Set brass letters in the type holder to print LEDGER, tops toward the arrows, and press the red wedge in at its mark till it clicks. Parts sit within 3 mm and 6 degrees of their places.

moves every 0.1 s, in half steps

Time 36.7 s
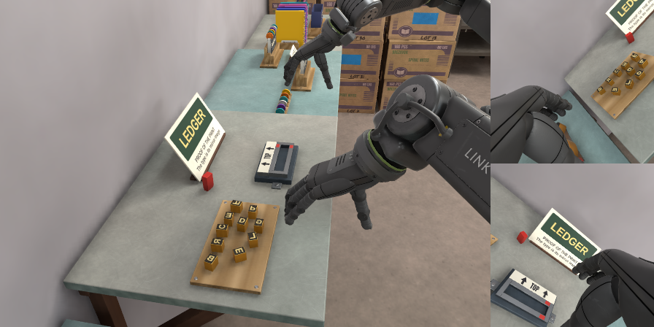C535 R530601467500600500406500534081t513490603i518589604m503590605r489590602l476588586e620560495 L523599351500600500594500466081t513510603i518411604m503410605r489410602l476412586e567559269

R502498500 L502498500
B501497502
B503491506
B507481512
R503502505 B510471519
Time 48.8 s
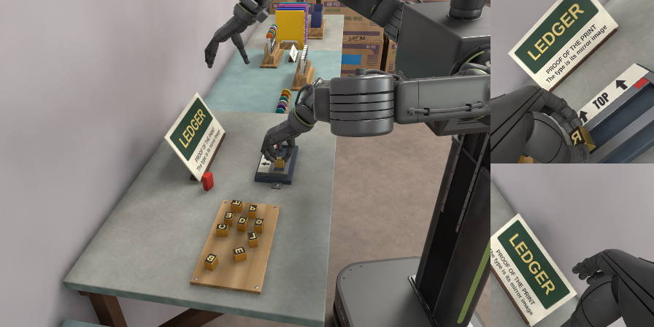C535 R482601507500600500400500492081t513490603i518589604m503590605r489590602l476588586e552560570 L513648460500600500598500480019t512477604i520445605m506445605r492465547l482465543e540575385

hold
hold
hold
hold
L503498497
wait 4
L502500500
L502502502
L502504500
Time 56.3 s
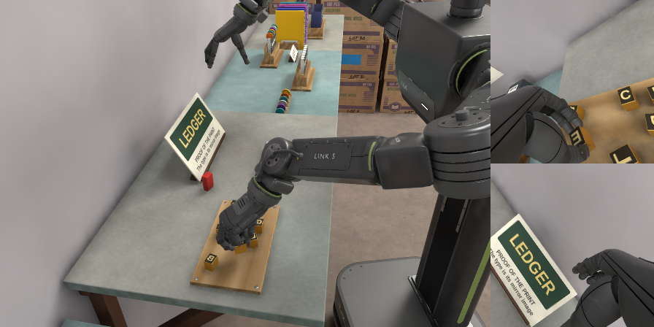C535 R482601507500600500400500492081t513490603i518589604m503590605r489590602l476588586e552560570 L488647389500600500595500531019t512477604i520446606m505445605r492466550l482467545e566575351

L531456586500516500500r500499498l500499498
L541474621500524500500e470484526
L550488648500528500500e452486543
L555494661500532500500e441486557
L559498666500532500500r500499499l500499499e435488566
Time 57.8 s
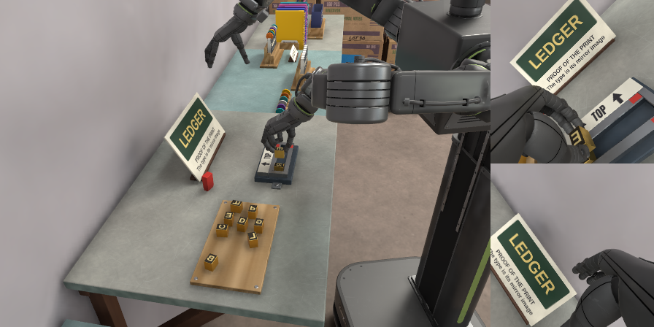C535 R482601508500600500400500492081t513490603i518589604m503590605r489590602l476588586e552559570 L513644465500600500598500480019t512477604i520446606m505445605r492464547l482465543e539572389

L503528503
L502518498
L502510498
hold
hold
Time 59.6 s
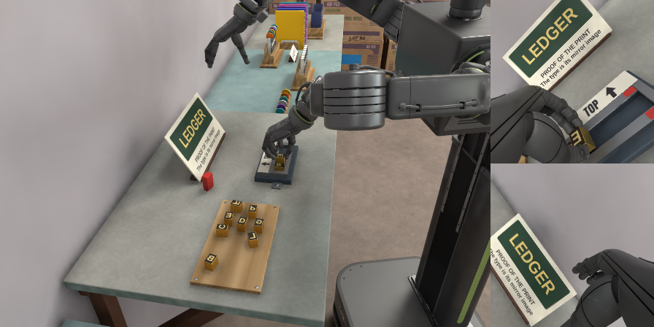C535 R482601508500600500400500492081t513490603i518589604m503590605r489590602l476588586e552560570 L513649465500600500598500480019t512477604i520446606m505445605r492464547l482465543e539575390

L501512494
L501512494
L501512494
L501510494
L501506494
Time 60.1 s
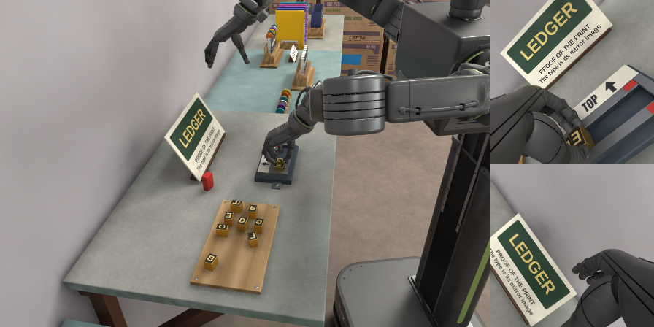C535 R482601507500600500400500492081t513490603i518589604m503590605r489590602l476588586e552560570 L513651464500600500598500481019t512477604i520446606m505445605r492464547l482465543e539577389

L501504494
hold
hold
hold
Lt501489497i499506498m500505498
L501496496t500496499i500502499m500502499
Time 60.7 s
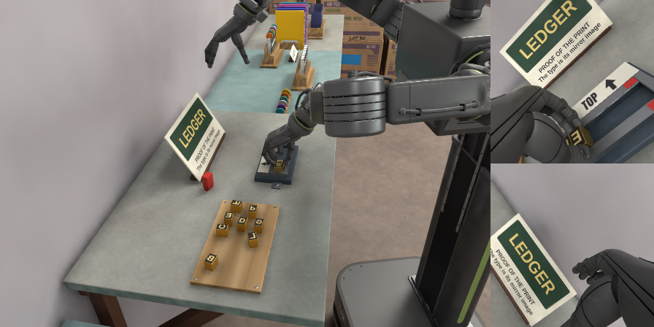C535 R482601508500600500400500492081t513490603i518589604m503590605r489590602l476588586e552560570 L513652463500600500598500481019t512477604i520446606m505445605r492464547l482465543e539577389

L502488498t500501500i500499500m500499500
L503476497t500501500i500499500
L501460494500502500500t500502500i500498500m500498500
L501452488500508500500t500502500i500498500m500497500
L493458468500526500500t500503500i500494500m500495500r500501502l500501501e525464450
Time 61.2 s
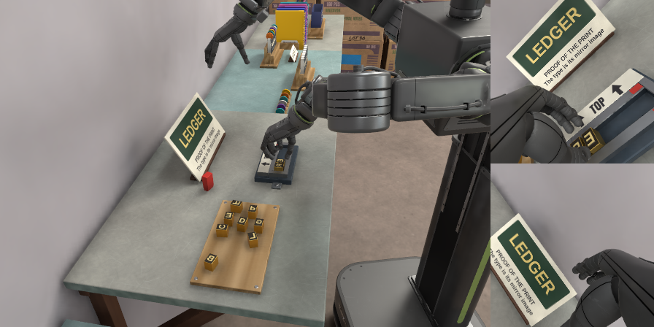C535 R482601508500600500400500492081t513490603i518589604m503590605r489590602l476588586e552560570 L513646462500600500598500479025t512480605i520443606m505442605r492465547l482465543e540574387

L486472442500548500500i500496500r500501505l501502504e542470419
L477492407500576498500m500498500r500501505l500501503e562474391
L474506384500596498500l501502503e575466387
L474508384502596498500l500501503
L475504398503586503500r500500502l500501503e553462444
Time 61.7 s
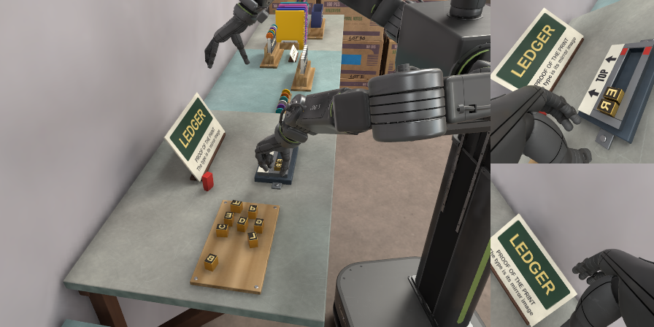C535 R482601507500600500400500492081t513490603i518589604m503590605r489590602l476588586e552560570 L509646443503600498573497431030t512482605i520439606m505439605r492466552l482467547e551567369

L473502415505574505500l500500503e539504451
L471504418503570505500e535558442
L472508410502578502500r500500502
L475510398502588500500
L476510391504596499500
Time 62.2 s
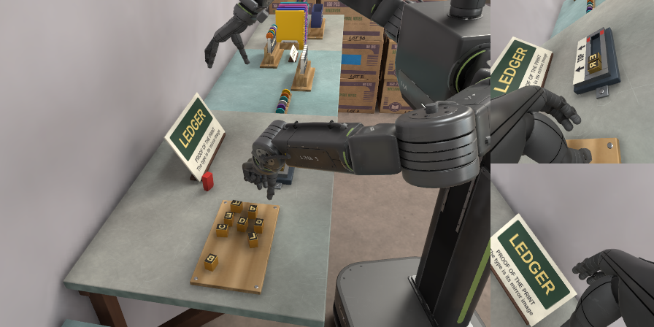C535 R482601507500600500400500492081t513490603i518589604m503590605r489590602l476588586e552560570 L503647427501600498535498406030t512482605i520439606m505439605r492466555l482467550e559577358

L475508386506602499500
L480508402506590501500e478544518
L485506425504570501500e472526527
L491502455502544500500
hold
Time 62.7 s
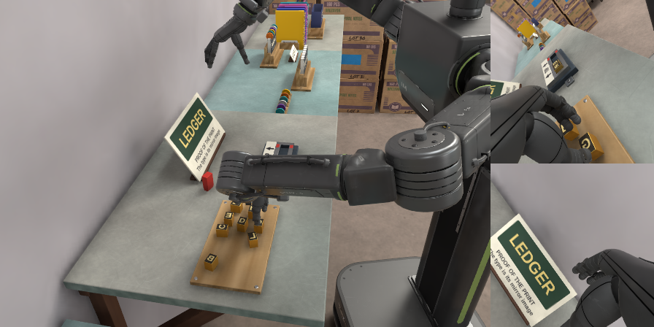C535 R482601507500600500400500492081t513490603i518589604m503590605r489590602l476588586e552560570 L498649409501600501479501402030t512482605i520439606m505439605r492466555l482467550e557586359

hold
L502500498498504502500
hold
hold
L502510500500498500500
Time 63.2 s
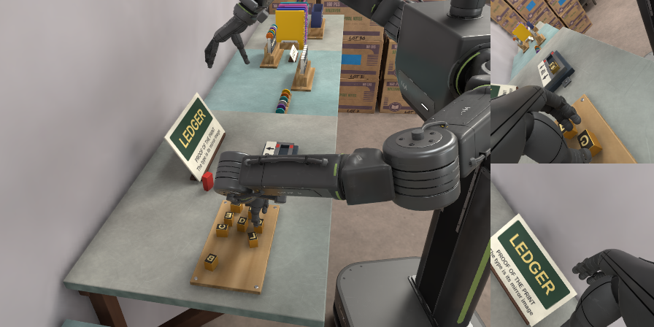C535 R482601507500600500400500492081t513490603i518589604m503590605r489590602l476588586e552560570 L498649408500600500476500403030t512482605i520439606m505439605r492466555l482467550e556586359

L502520500500496500500
L504524501
L502524500t500497500i500504500m500503500
Lt500495500i500506500m500505500
L502508498t500495500i500506500m500505500
